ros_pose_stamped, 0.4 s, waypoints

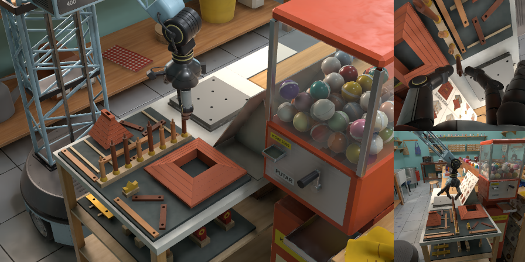R 745 -65 979, -6 3 -100, -85 52 7, 24, tips 0 -25 176, 30 125 157, 0 22 178, -30 125 157. Camera 1872 -1013 2041, -59 52 -62, 68 74 -2
pose: {position: {x: 0.7448, y: -0.0651, z: 0.9794}, orientation: {x: 0.488, y: -0.872, z: -0.027, w: 0.020}}
gripper: {position: 0.0244}
thumb: {thumb_x: 0.0000, thumb_y: -0.0252, thumb_z: 0.1757}
index: {index_x: 0.0303, index_y: 0.1246, index_z: 0.1570}
middle: {middle_x: 0.0000, middle_y: 0.0224, middle_z: 0.1781}
ring: {ring_x: -0.0303, ring_y: 0.1246, ring_z: 0.1570}

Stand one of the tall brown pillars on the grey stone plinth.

pose: {position: {x: 0.7449, y: -0.0651, z: 0.9782}, orientation: {x: 0.488, y: -0.872, z: -0.027, w: 0.020}}
gripper: {position: 0.0088}
thumb: {thumb_x: 0.0000, thumb_y: -0.0170, thumb_z: 0.1757}
index: {index_x: 0.0303, index_y: 0.1251, index_z: 0.1567}
middle: {middle_x: 0.0000, middle_y: 0.0139, middle_z: 0.1781}
ring: {ring_x: -0.0303, ring_y: 0.1251, ring_z: 0.1567}
